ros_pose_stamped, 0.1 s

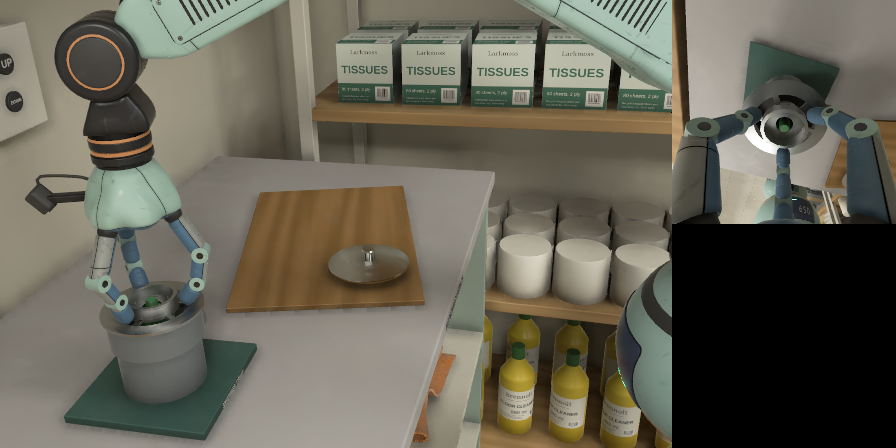R 572 261 119, -1 1 -100, -16 -99 -1, 60, tips 0 -37 146, 32 20 146, -34 18 146. Base. Camera 149 811 493, 32 -85 -42, -94 -33 -6
pose: {position: {x: 0.5718, y: 0.2609, z: 0.1191}, orientation: {x: -0.997, y: 0.081, z: 0.004, w: 0.005}}
gripper: {position: 0.0596}
thumb: {thumb_x: 0.0000, thumb_y: -0.0372, thumb_z: 0.1462}
index: {index_x: 0.0321, index_y: 0.0197, index_z: 0.1462}
middle: {middle_x: -0.0339, middle_y: 0.0183, middle_z: 0.1461}
base: {forward: 0.0000, left: 0.0000, turn_left: 0.000}

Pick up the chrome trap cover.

pose: {position: {x: 0.5718, y: 0.2609, z: 0.1206}, orientation: {x: -0.997, y: 0.081, z: 0.004, w: 0.005}}
gripper: {position: 0.0617}
thumb: {thumb_x: 0.0000, thumb_y: -0.0382, thumb_z: 0.1461}
index: {index_x: 0.0332, index_y: 0.0197, index_z: 0.1462}
middle: {middle_x: -0.0337, middle_y: 0.0186, middle_z: 0.1461}
base: {forward: -0.0002, left: 0.0000, turn_left: 0.000}
